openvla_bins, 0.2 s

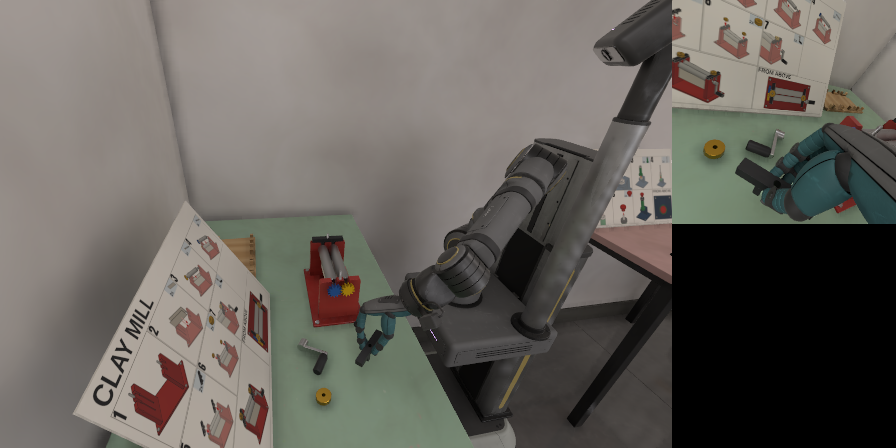R 59 220 562, -22 95 22, -82 -30 48, 9, tips 13 27 104, 17 48 106, 3 49 105. Base. Camera 536, 5 -87 -48

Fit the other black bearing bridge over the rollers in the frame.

118 94 143 128 164 146 0 128 128 128 128 128 128 128 128 128 128 128 128
